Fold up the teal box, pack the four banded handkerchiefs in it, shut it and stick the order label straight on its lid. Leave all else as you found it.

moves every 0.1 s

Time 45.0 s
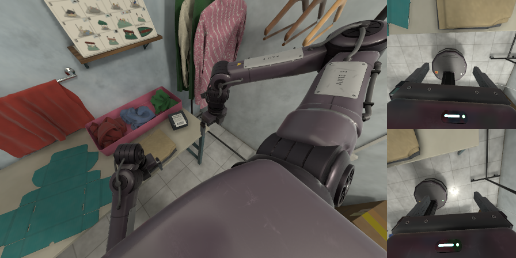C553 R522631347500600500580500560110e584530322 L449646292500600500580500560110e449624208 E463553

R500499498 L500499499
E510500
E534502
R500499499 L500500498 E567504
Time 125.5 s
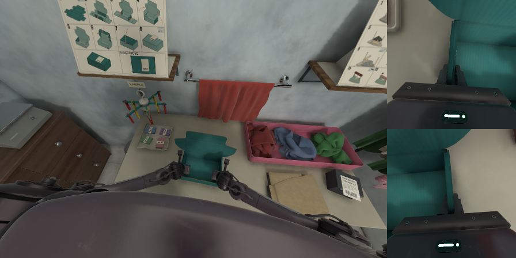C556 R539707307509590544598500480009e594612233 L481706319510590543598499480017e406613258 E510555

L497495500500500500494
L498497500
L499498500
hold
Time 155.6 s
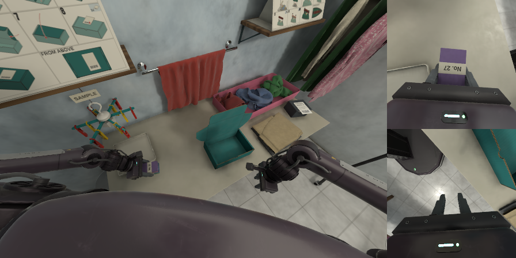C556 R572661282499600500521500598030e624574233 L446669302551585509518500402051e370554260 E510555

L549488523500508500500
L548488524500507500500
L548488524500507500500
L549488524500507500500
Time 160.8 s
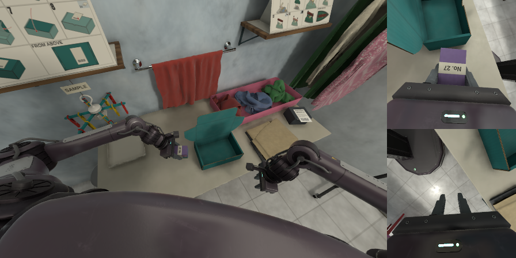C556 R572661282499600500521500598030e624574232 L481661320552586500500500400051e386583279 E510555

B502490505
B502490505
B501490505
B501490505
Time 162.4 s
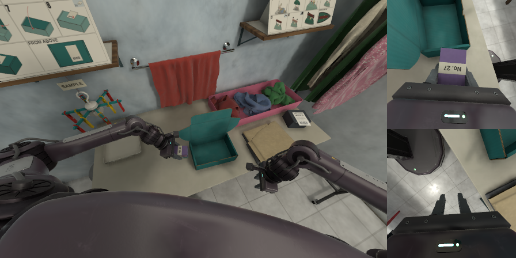C556 R572661282499600500521500598030e624574232 L481661320552586500500500400051e385583279 E510555

B500499501
B501498502
B501496502
B501495502
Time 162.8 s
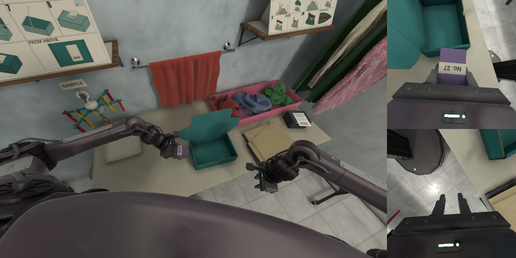C556 R573661282499600500521500598030e624574232 L482661320552586500500500400051e386583279 E510555

B501494503
B501494503
B501493503
B501492504
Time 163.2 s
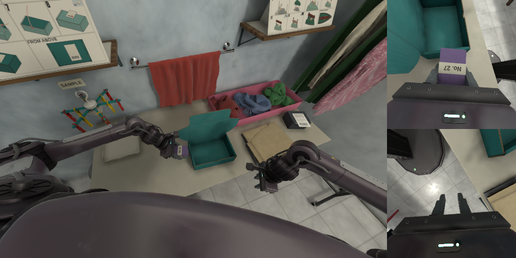C556 R572661282499600500521500598030e624574232 L481661320552586500500500400051e386583279 E510555

B501491505
B501490505
B501490505
B502490505
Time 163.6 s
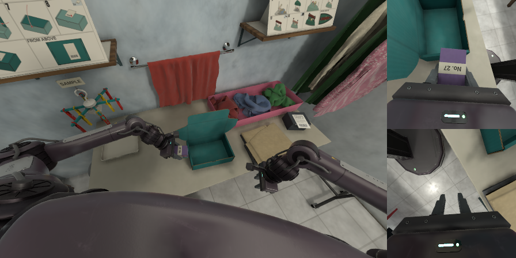C556 R572661282499600500521500598030e623574232 L481661320552586500500500400051e385583279 E510555

B502490505
B501489505
B501490505
B502490505
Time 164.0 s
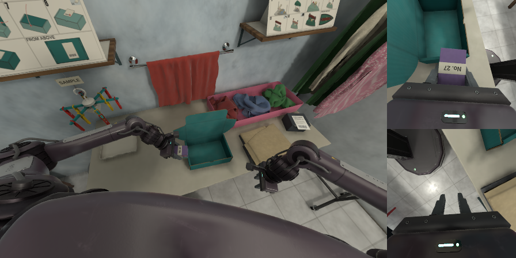C556 R572661282499600500521500598030e623574232 L481661320552586500500500400051e385583279 E510555

B502490505
B501490505
B501492504
B501492504
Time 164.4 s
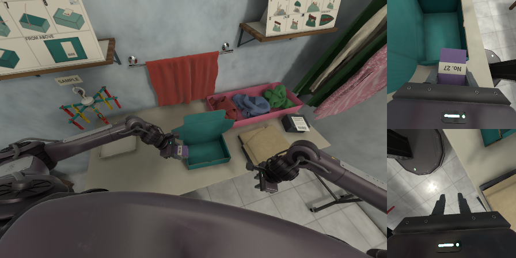C556 R572661282499600500521500598030e623574232 L481661320552586500500500400051e385583279 E510555

B501493504
B501494503
B501495502
B501495502
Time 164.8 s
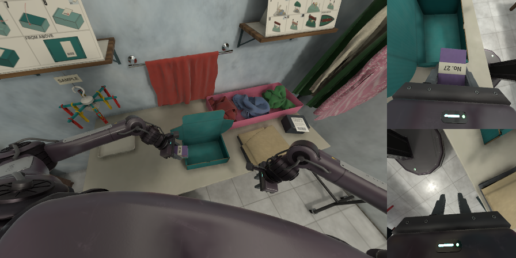C556 R572661282499600500521500598030e624574232 L481661320552586500500500400051e386583279 E510555

hold
B500498501
hold
hold
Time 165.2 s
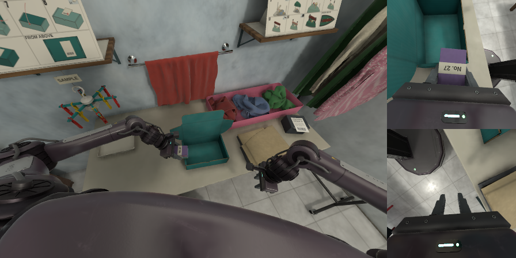C556 R572661282499600500521500598030e624574232 L481661320552586500500500400051e386583279 E510555

B500499501
B500497502
B501496502
B501495502
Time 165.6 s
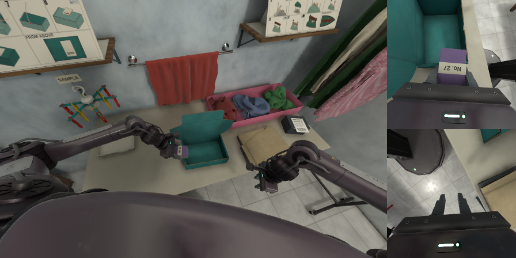C556 R572661282499600500521500598030e624574232 L481661320552586500500500400051e386583279 E510555

B501494503
B501493503
B501493504
B501492504
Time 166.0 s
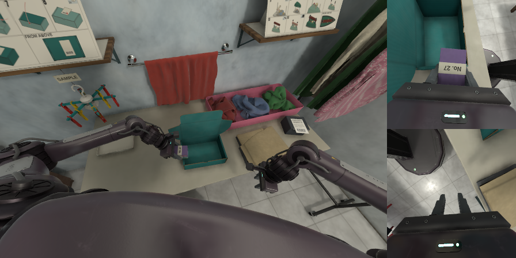C556 R572661282499600500521500598030e623574232 L481661320552586500500500400051e386583279 E510555

B501491505
B501490505
B501490505
B502490505
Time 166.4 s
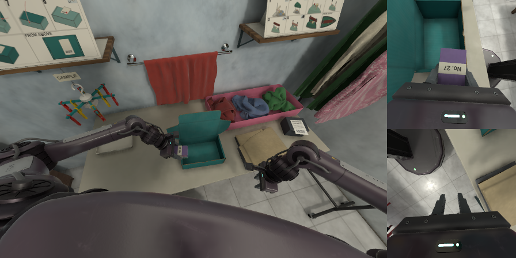C556 R572661282499600500521500598030e624574232 L481661320552586500500500400051e386583279 E510555

B502490505
B502490505
B501490505
B501490505
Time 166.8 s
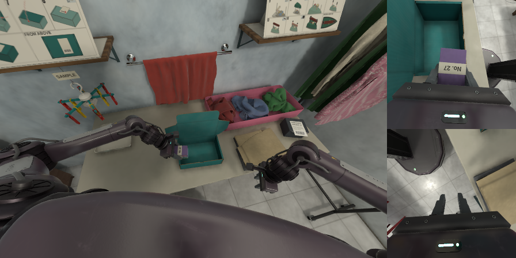C556 R572661282499600500521500598030e623574232 L481661319552586500500500400051e385583279 E510555

B501490505
B502490504
B501491504
B501492504
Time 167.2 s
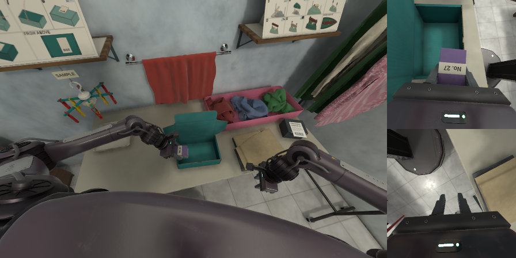C556 R572661282499600500521500598030e624574232 L481661320552586500500500400051e386583279 E510555

B501493504
B501494503
B501495503
B501496502
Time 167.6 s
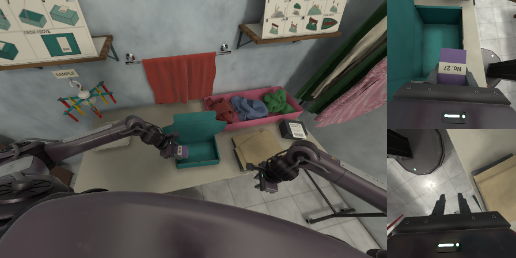C556 R572661282499600500521500598030e624574232 L481661320552586500500500400051e386583279 E510555

B500497501
hold
B500499501
hold
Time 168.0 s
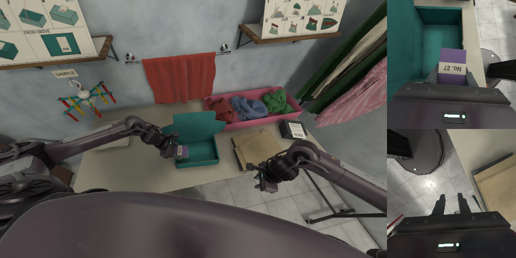C556 R572661282499600500521500598030e624574232 L481661320552586500500500400051e386583279 E510555

B500498501
B501497501
B501496502
B501495502
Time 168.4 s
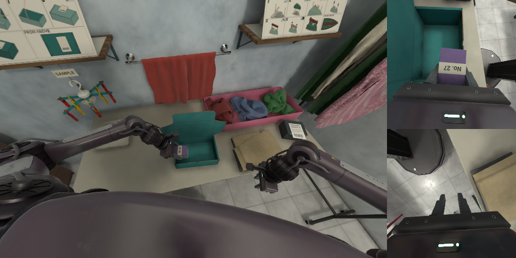C556 R572661282499600500521500598030e624574232 L481661320552586500500500400051e386583279 E510555

B501494503
B501493504
B501493504
B501492504
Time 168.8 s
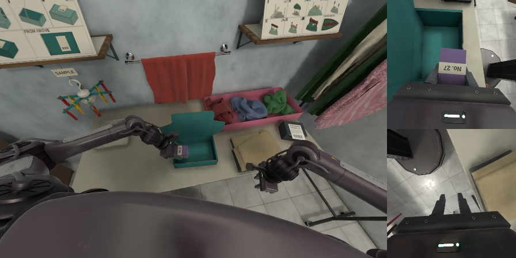C556 R572661282499600500521500598030e624574232 L481661320552586500500500400051e385583279 E510555

B501491504
B501490505
B501490505
B502490505
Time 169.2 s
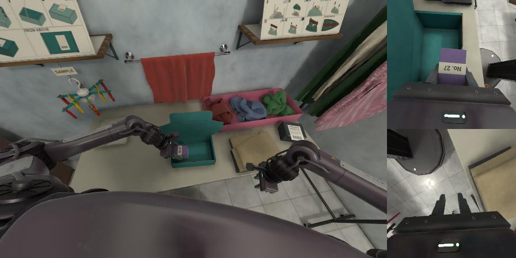C556 R572661282499600500521500598030e623574232 L481661320552586500500500400051e385583279 E510555

B502490505
B501490505
B501490505
B502490505
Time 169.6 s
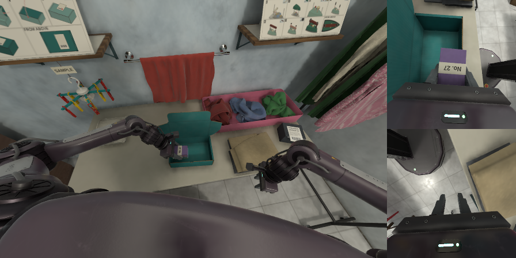C556 R572661282499600500521500598030e623574232 L481661320552586500500500400051e385583279 E510555

B502490505
B501491505
B501491504
B501492504
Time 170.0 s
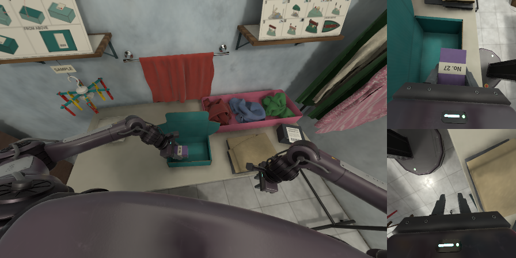C556 R572661282499600500521500598030e623574232 L481661320552586500500500400051e385583279 E510555

B501493504
B501494503
B501495502
B500496502
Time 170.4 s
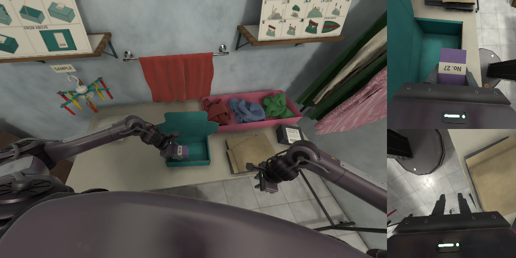C556 R572661282499600500521500598030e624574232 L481661320552586500500500400051e385583279 E510555

B500497502
hold
B501498501
B501492504
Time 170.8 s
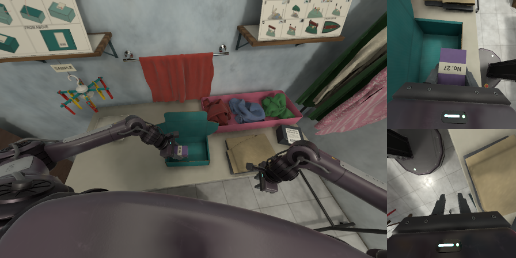C556 R572661282499600500521500598030e624574232 L481661320552586500500500400051e386583279 E510555

B502483508
B503480510
B502487506
hold
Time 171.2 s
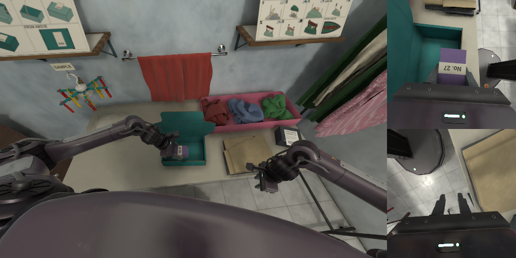C556 R571661282499600500521500598030e621574232 L480661320551586500500500400051e383583279 E510555

hold
hold
hold
hold
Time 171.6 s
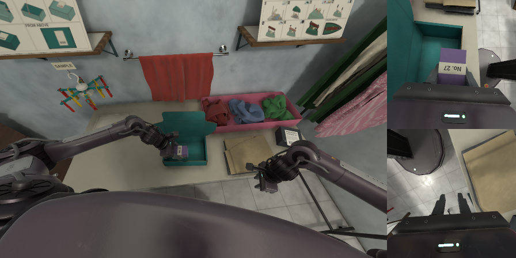C556 R573661282500600500521500598030e625574232 L482661320552585500500500400051e387583279 E510555

hold
hold
hold
hold
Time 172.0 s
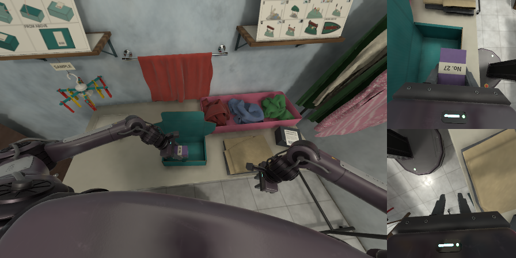C556 R572661282499600500521500598030e624574232 L481661320552586500500500400051e386583279 E510555

L508503514
L517509528
L518519529
L513528522
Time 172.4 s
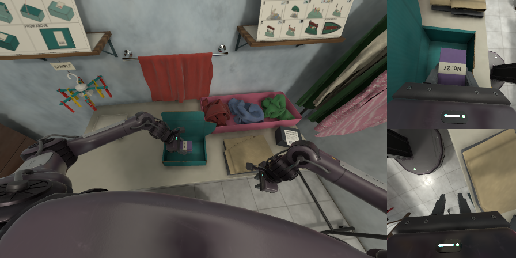C556 R572661282499600500521500598030e624574232 L488667330552586499500499400051e394588285 E510555

L507536511
L502538504
L500532501
L500524500
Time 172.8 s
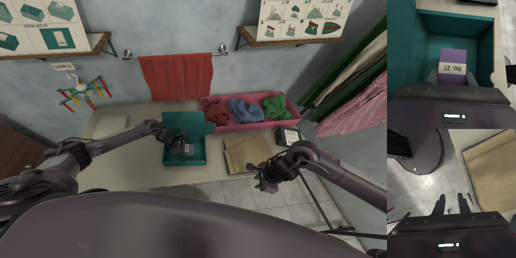C556 R572661282499600500521500598030e624574232 L489681332552586500500500400051e401595286 E510555

L499517500
L499512499500500500517
L499506499
hold
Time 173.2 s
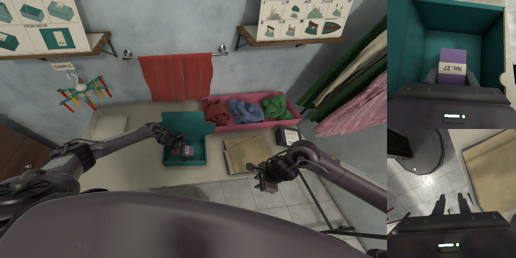C556 R572661282499600500521500598030e624574232 L489687333552586500500500400063e403597286 E510555

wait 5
L499499500
hold
hold
hold
R500498499 L500497499
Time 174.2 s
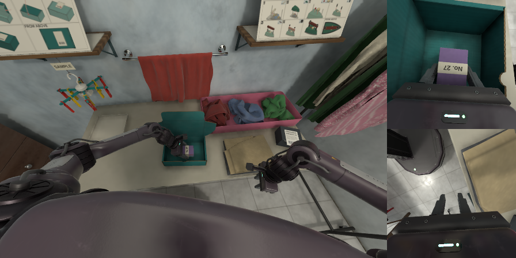C556 R572661282499600500521500598030e624574232 L489687333552586500500500400068e403597286 E510555

R500492499e499493501 L500492499e501491502
R500484499e499485502 L499484499e501483502
R499477499e500480502 L499477499e500479501
R499474499e500480502 L499474499e500479501
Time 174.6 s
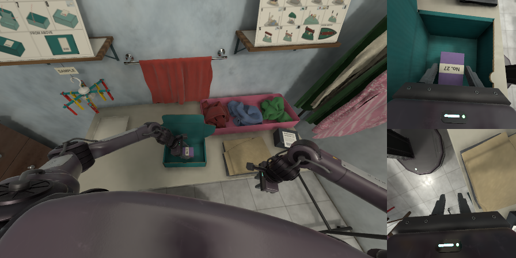C556 R572660282499600500521500598030e624575232 L489686333552586500500500400068e403597286 E510555

R500476499e500480501 L499476500e500479501
R500480499e499481501 L500479500e501480501
R499480499e499482502 L500480499e502481501
R499481499e499482502 L500481499e502481501
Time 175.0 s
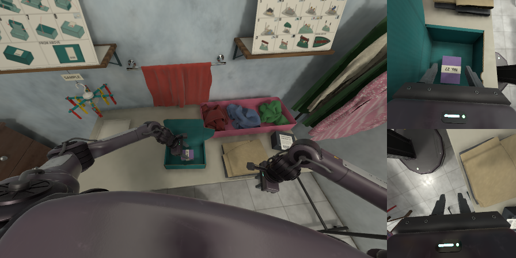C556 R572659282499600500521500598030e624574232 L489685333552586500500500400068e402597286 E510555

R499481499e499482502 L499481499e502481501
R499480499e499482501 L499480499e502481501
R500483499e499482501 L500483499e503481501
R500490499e499487502 L500490499e504486501
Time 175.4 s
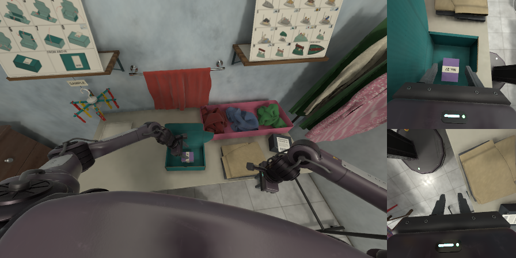C556 R572660282499600500521500598030e624575232 L489686333552586500500500400068e403597286 E510555

hold
hold
hold
hold
hold
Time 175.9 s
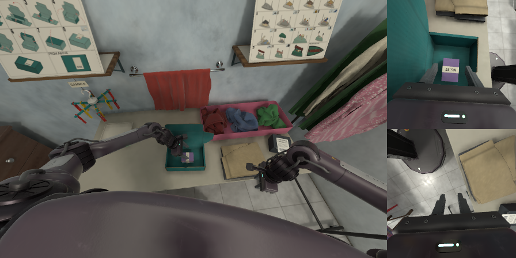C556 R572661281499600500521500598030e624574232 L489687333552586500500500400068e403596286 E510555

R487498517500498500500e493508524 L482489499501500503462
R474498535500497500500e485511548 L465479500501500506500
R468498543500496500500e480506557 L458476502500500507500
R468499542500496499500e478498556 L459477502499500506500
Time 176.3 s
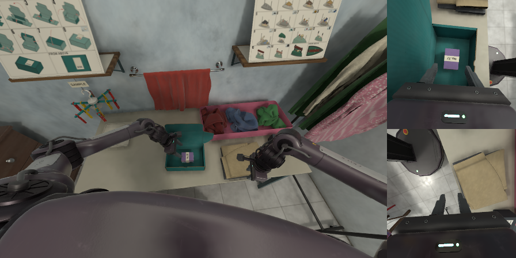C556 R564661294499600500517501598030e619577248 L477680333545589501500501400068e395590285 E510555

R469499541500496499500e475493554 L459477500499500506500
R470498540501496500500e473487551 L460476499500500507500
R471498540501497500500e471482548 L461476499500500507500
R471498540501497500500e466480546 L461476499500500507500
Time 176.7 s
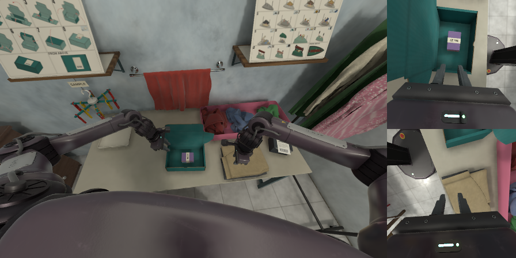C556 R551661312500600500512500599030e608571270 L460670333536593500500500400030e387580282 E510555

R471498541500496500500e462480542 L460476500500500507500
R471499541500496500500e459487536 L461476502500500507500
R471499541501496500500 L466479509500500508500
R472499541501496500500 L475482518500500509500
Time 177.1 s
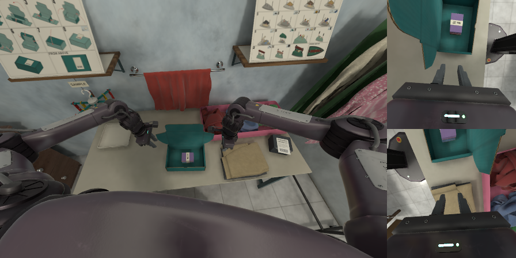C556 R538661331500600500506500600030e591566286 L443660336526597501501501400030e382572279 E510555

R476498543501496500500 L493490529500500508500
R481499542500496501500 L509499535500500507500e530510536
R490499534 L513503529499500506500e529505533
R498499523501499500500 L510501520500500504500e521502523
